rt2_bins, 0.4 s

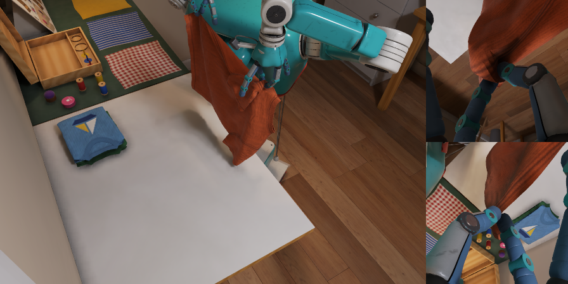R 261 -48 426, 1 -1 -100, 92 -40 1, 0, tips 0 -4 124, 75 0 122, 0 8 128, -81 0 120. L 376 228 359, 0 0 -100, -41 -91 0, 2, tips 0 8 123, 75 0 122, 0 -7 123, -76 0 122. Base. Camera 1077 497 982, -55 -34 -76, -53 85 0

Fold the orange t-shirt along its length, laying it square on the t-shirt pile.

0 104 143 127 128 127 109 255 128 128 128 128 128 128 128 128 128 128 128 128 121 135 127 129 129 110 255 128 128 128 128 128 128 128 128 128 128 128 128 128 128 128
